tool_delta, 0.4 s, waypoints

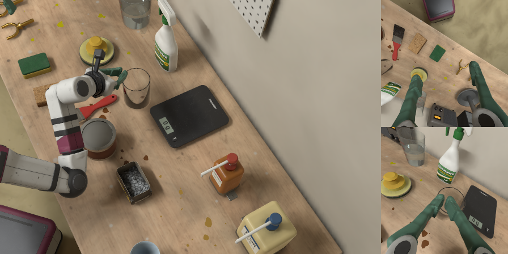R -130 1124 791, 48 56 67, 81 0 -59, 4. L -488 987 917, 0 100 0, -96 0 26, 100. Camera 1293, 6 87 48, 100 -7 0

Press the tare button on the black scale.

R494598493486498509497 L500500500500500500500
